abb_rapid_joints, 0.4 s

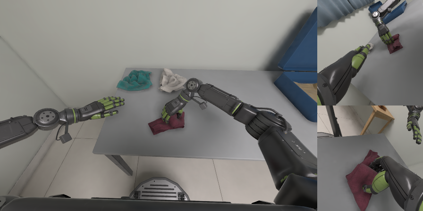R joints 62 28 -71 77 99 -78 -74, 460 -68 784, 1 -1 -100, -44 90 -2, 57, tips 15 11 124, 21 83 125, 4 83 125, -12 82 122, -28 84 109. L joints 35 85 -60 119 129 -17 -61, 410 247 859, 26 -32 -91, -58 70 -42, 29, tips 55 -104 74, 27 -143 97, 4 -153 102, -18 -145 97, -40 -123 85. Torso joints 367. Base. Head 1 50. Camera 99 4 1331, 64 2 -77, 3 -100 0
T_ROB_R: MoveAbsJ [61.6,27.6,-70.6,77.2,99.1,-78.0,-74.4], vmax, fine, tool0;
T_ROB_R: g_MoveTo 57.0;
T_ROB_R: Set_thumb [14.8,11.1,124.2];
T_ROB_R: Set_index [21.1,82.8,125.4];
T_ROB_R: Set_middle [4.2,83.2,125.5];
T_ROB_R: Set_ring [-12.2,81.7,122.0];
T_ROB_R: Set_little [-27.7,83.5,109.4];
T_ROB_L: MoveAbsJ [34.9,85.5,-59.6,119.0,128.8,-16.6,-60.9], vmax, fine, tool0;
T_ROB_L: g_MoveTo 29.5;
T_ROB_L: Set_thumb [55.3,-103.8,74.2];
T_ROB_L: Set_index [26.6,-143.4,96.7];
T_ROB_L: Set_middle [4.3,-153.2,102.2];
T_ROB_L: Set_ring [-17.7,-144.6,97.3];
T_ROB_L: Set_little [-39.6,-122.7,85.0];
Set_torso [367.1];
Set_base [0.0,0.0,0.0];
Set_head [1.5,49.9];

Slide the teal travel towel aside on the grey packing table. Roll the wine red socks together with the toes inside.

T_ROB_R: MoveAbsJ [61.8,27.8,-70.6,76.9,98.9,-78.2,-74.6], vmax, fine, tool0;
T_ROB_R: g_MoveTo 42.5;
T_ROB_R: Set_thumb [15.7,22.8,123.7];
T_ROB_R: Set_index [21.0,76.4,124.9];
T_ROB_R: Set_middle [4.2,79.4,125.0];
T_ROB_R: Set_ring [-12.2,77.2,122.0];
T_ROB_R: Set_little [-27.7,79.1,109.4];
T_ROB_L: g_MoveTo 29.1;
T_ROB_L: Set_thumb [55.7,-104.1,73.8];
T_ROB_L: Set_index [26.5,-143.0,96.9];
T_ROB_L: Set_middle [4.4,-152.6,102.8];
T_ROB_L: Set_ring [-17.8,-144.6,97.3];
Set_base [-0.1,0.0,0.0];
